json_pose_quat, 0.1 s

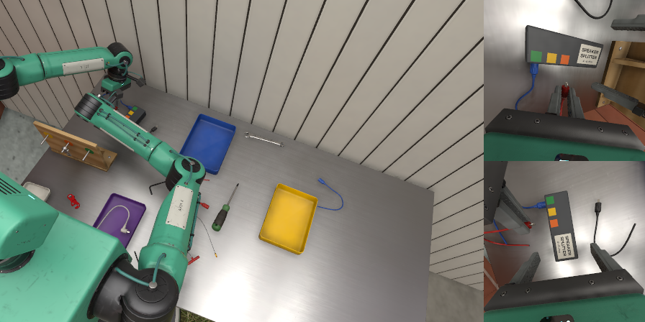R 574 206 919, 35 -3 -94, -9 -100 0, 96. L 650 268 911, -42 4 -91, -90 8 42, 13. Base. Camera 54 -354 2016, 47 7 -88, 38 -92 13
{"right": {"position": [0.574, 0.206, 0.919], "rotation": [0.007, 0.983, -0.045, 0.180], "gripper": 0.096}, "left": {"position": [0.650, 0.268, 0.911], "rotation": [0.146, 0.659, -0.721, -0.159], "gripper": 0.013}, "base": [0.000, 0.000, 0.000]}

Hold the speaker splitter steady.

{"right": {"position": [0.573, 0.207, 0.918], "rotation": [0.006, 0.983, -0.045, 0.180]}, "left": {"position": [0.650, 0.266, 0.904], "rotation": [0.145, 0.659, -0.721, -0.156], "gripper": 0.000}}
